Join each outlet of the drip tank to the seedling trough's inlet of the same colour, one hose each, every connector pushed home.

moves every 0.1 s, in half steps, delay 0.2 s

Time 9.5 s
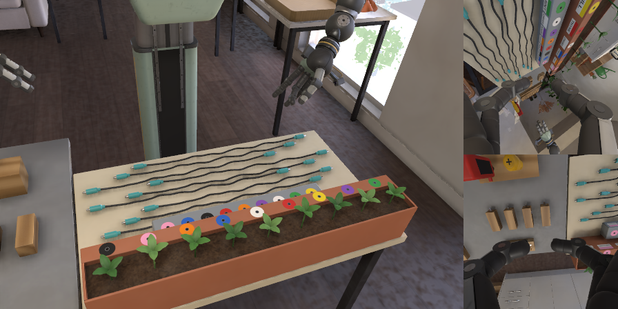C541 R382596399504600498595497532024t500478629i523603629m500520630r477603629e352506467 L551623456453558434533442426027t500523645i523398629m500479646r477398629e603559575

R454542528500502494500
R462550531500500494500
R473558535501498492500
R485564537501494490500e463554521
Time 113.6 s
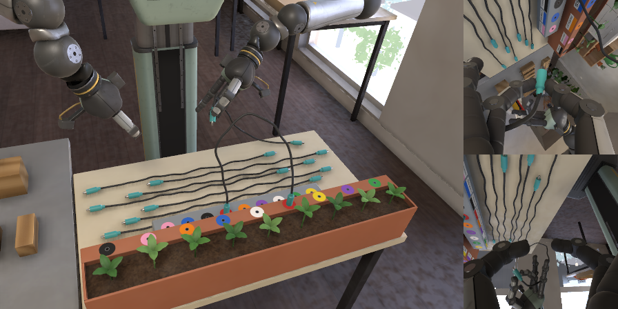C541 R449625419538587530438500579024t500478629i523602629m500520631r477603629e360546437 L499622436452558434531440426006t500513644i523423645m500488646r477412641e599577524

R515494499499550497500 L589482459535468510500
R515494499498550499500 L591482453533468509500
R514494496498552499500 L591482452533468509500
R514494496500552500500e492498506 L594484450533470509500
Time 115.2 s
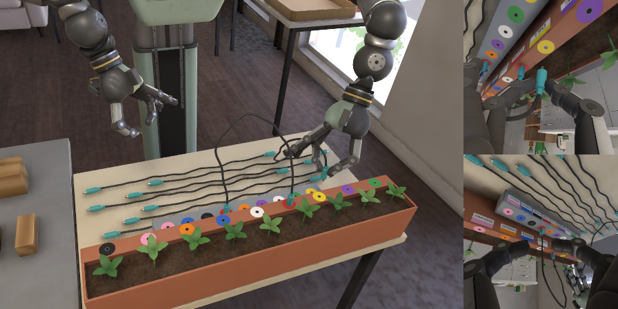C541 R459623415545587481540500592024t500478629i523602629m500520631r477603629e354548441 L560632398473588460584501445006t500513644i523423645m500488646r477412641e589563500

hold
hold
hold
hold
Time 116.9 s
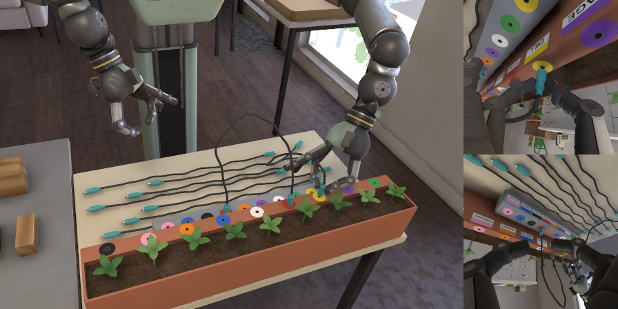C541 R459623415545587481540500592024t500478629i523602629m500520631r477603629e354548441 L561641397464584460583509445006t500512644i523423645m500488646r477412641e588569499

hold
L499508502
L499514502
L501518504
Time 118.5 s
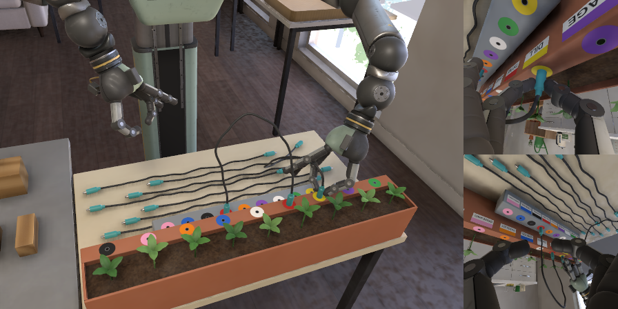C541 R459623415545587481540500592024t500478629i523602629m500520631r477603629e355548441 L561644396464584459583510445006t500512643i523421645m500487646r477412640e587571499

R499498502 L501500504t500509502i500481487m500493500r500491493
L502496505t500509501i500487491m500493500
L502490505t500506501r500494495
L504484508t500502500m500498500
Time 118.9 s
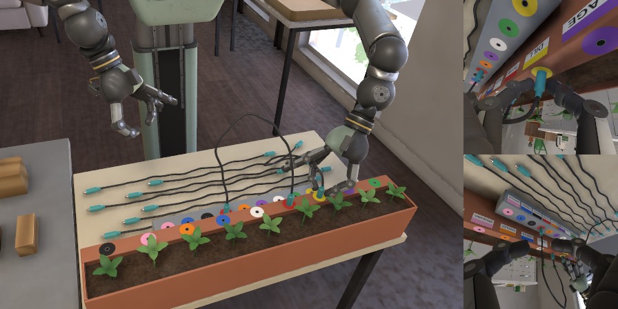C541 R459623415545587481540500592024t500478629i523602629m500520631r477603629e354548441 L561644397464585461583510445019t500519645i523399630m500482646r477406636e587570499

L506478513m500500501
L511468517m500501500
L520456522m500501500
L522446527
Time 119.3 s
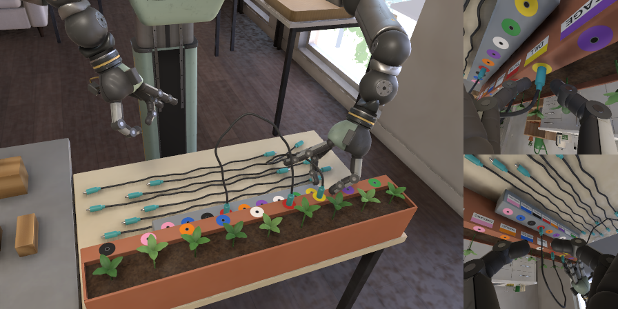C541 R459623415545587481540500592024t500478629i523602629m500520631r477603629e354548441 L562640398464585460583510445023t500521645i523399630m500480647r477405636e588569500

L527438533
L527436533
L527434531
L525438530
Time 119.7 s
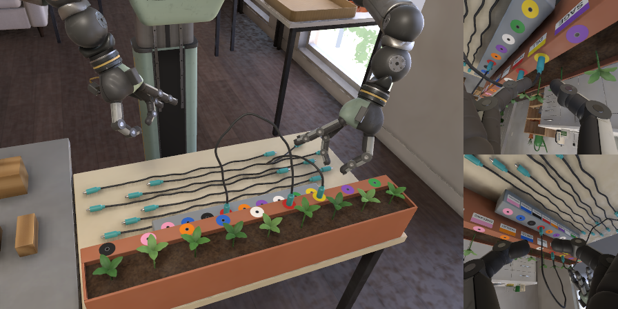C541 R459623415545587481540500592024t500478629i523602629m500520631r477603629e354548441 L568627405464585460583509446023t500521645i523399630m500481646r477405636e594563508

L519454524
L511470517
L506486508
hold
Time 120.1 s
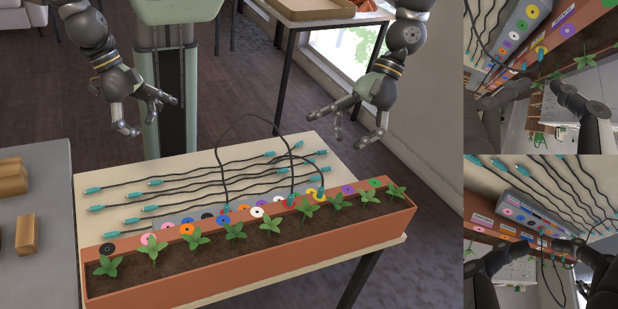C541 R459623415545587481540500592024t500478629i523602629m500520631r477603629e354548441 L572617409464585460583510446023t500521645i523399630m500481646r477405636e596559512

hold
hold
L495498515
L491496531
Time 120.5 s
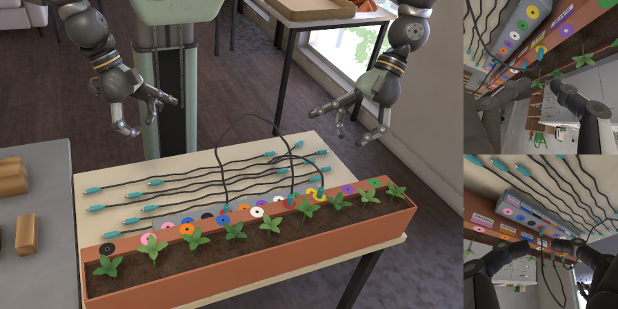C541 R459623415545587481540500592024t500478629i523602629m500520631r477603629e354548441 L573616410464585460583510445023t500521645i523399630m500481646r477405636e597558512

L488494553
L483492572
L480490586
L478490592e524498576
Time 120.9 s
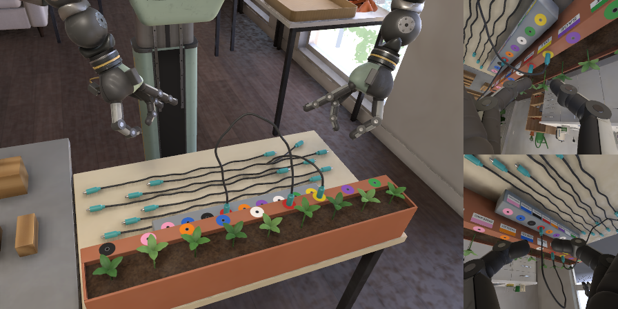C541 R459623415545587481540500592024t500478629i523602629m500520631r477603629e354548441 L570615418464585460583509446023t500521645i523399630m500481646r477405636e599559518

L476490593e519492579
L476490591e516494576
L478492586
L478494579
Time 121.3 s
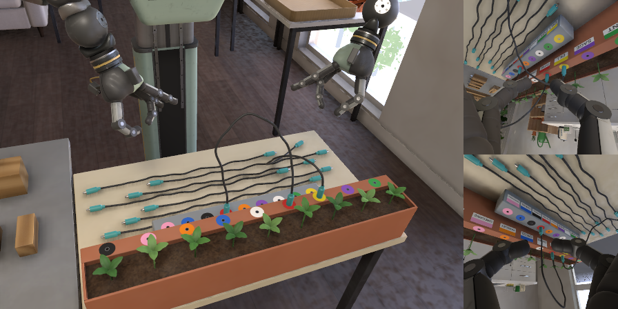C541 R459623415545587481540500592024t500478629i523602629m500520631r477603629e354548441 L564613440465584460583509446023t500521645i523399630m500481646r477405636e605559540

L484494558
L491494537
L495496520500500500500
hold
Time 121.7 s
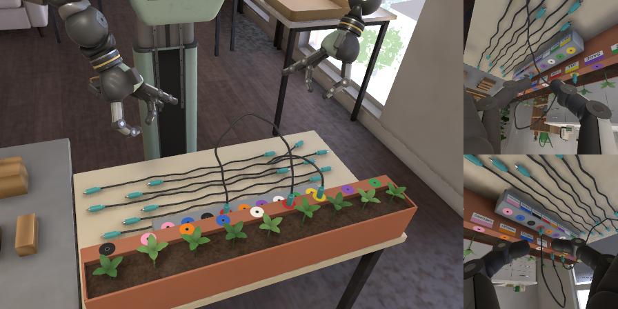C541 R459623415545587481540500592024t500478629i523602629m500520631r477603629e354548441 L561612453464584460583509446023t500521645i523399630m500481646r477405636e606558552

hold
hold
hold
Lt500507503m500492503
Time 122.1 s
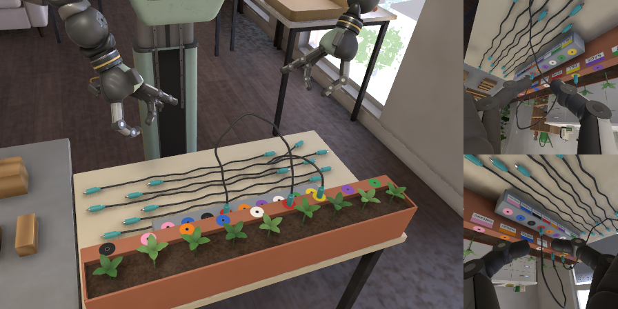C541 R459623415545587481540500592024t500478629i523602629m500520631r477603629e354548441 L561612453464584460583509446023t500521645i523399630m500481646r477405636e606558553

Lt500522505m500475505
Lt500543503m500457502
Lt500545499m500454497
Lt500538495m500467495
Lt500523495m500482496
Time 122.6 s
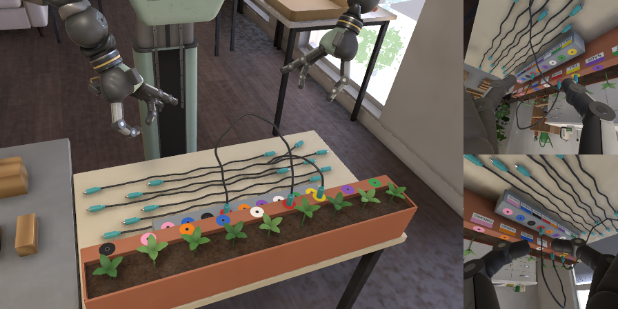C541 R459623415545587481540500592024t500478629i523602629m500520631r477603629e354548441 L561612453464584460583509446092t500553650i523399630m500444651r477405636e606558553

hold
Lt500506498
Lt500502499
Rt500494507m500506506
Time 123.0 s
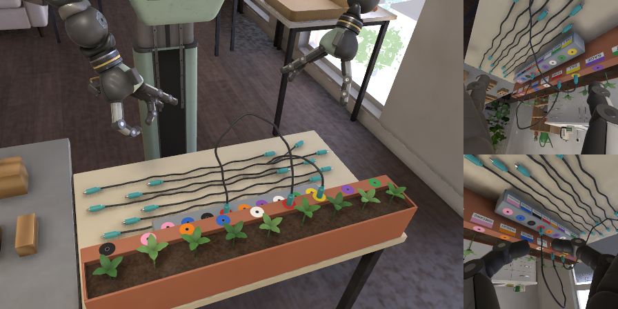C541 R459623415545587481540500592024t500478629i523602629m500520631r477603629e354548441 L561612453464584460583509446126t500575645i523399630m500426647r477405636e606558553

Rt500480515m500523515
Rt500461518m500542517
Rt500455511m500547510
hold
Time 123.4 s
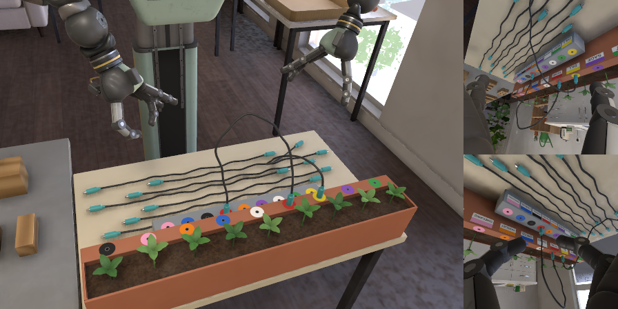C541 R459623415545587481540500592047t500468639i523602629m500533641r477603629e354548441 L561612453464584460583509446126t500575645i523399630m500426647r477405636e606558553

Rt500479498m500516498
Rt500490497
Rt500495498
Rt500499499m500499499 L499500504t500498500m500502500r500492493
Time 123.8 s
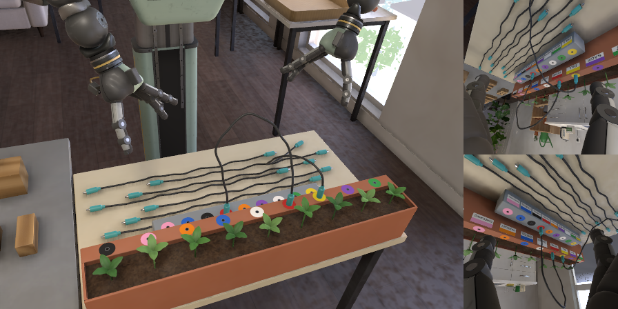C541 R459623415545587481540500592126t500428646i523602629m500573647r477603629e354548441 L561612453464584460583509446126t500575645i523399630m500426647r477405636e606558553

R505498504503506497500t500504499m500495499 L501508509503502497500t500495500m500506500
R511496506508512494500t500507500m500492500 L506520519506502494500t500491500m500509500
R521494507515520493500t500510500m500491500 L511536534510502489500t500490500m500510500
R528492510520530490500t500511500m500490500 L515552548514504484500t500489500m500510500
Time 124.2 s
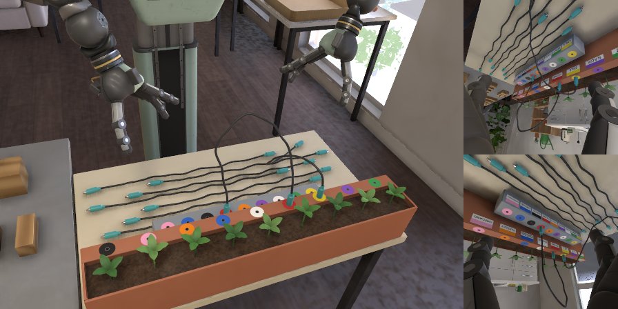C541 R460623416545587481543498590124t500428645i523602629m500570647r477603629e355548441 L561614454465586462583509445124t500572645i523399630m500430647r477402633e606558553

R536490513524536487500t500509500m500489500 L519562555517506481500t500491500m500510500
R538490513526538486500t500507500m500489500 L522566557520506479500t500493500m500511500
R536492513528540487500t500506500m500489500 L520572558523506478500t500494500m500511500
R536492513528538487500t500506500m500489500 L517572555521506478500t500494500m500511500e500508477
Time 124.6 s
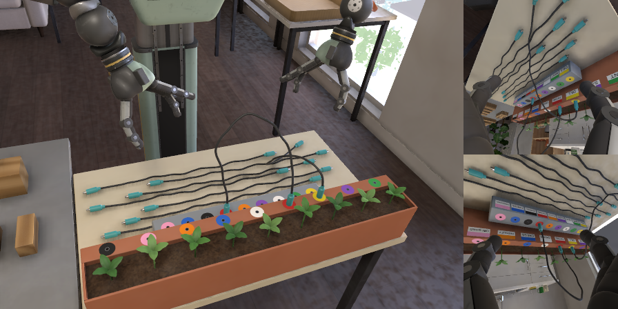C541 R466621418548586484561480576100t500440645i523602629m500557647r477603629e358548438 L565626465475593473582506443101t500561645i523399630m500442647r477401632e606559553

R538490513528540487500t500507499m500489499 L516576550521506476500t500493499m500511496e500498470
R538490513526540486500t500507499m500489499 L516576546523506476500t500493499m500511492e499492455
R537492515526540486500t500508499m500489500 L514576539520506479500t500492499m500511488e498494453
R536490513526538486500t500508500m500488501 L510566531514506484500t500492498m500510487e496496456
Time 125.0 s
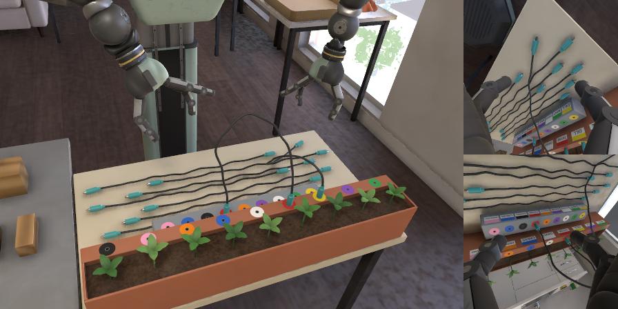C541 R475619420552585488578460548080t500446645i523602629m500544646r477603629e364548435 L569643477490599490580502440080t500554645i523399630m500456645r477401632e606561550

R537490515528538487500t500509500m500488500 L505550523510504489500t500491495m500510491e497498467
R535490515528538487500t500509500m500488500 L500530511t500491492m500510495e497508480
R535490515526538486500t500509500m500489500 L501514504501500498500t500490489m500511498e498506489
R536490513526540486500t500509500m500495500 L499502504501500498500t500490488m500506500e499500491
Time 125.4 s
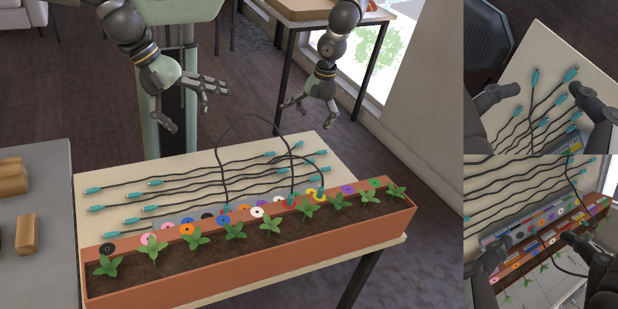C541 R484617424557582490582444510056t500456645i523602629m500529647r477603629e370549431 L572656483500600501578501437054t500543641i523399630m500471631r477400632e605560541

R535492515526538486500t500511500m500495500 Lt500490491m500505500e499502496
R531492513524534487500t500512500 L497498501t500492495m500503500
R524494511518524491500t500512500 Lt500493498
R514496507510516495500t500503499m500495499e513498494 Lt500494500
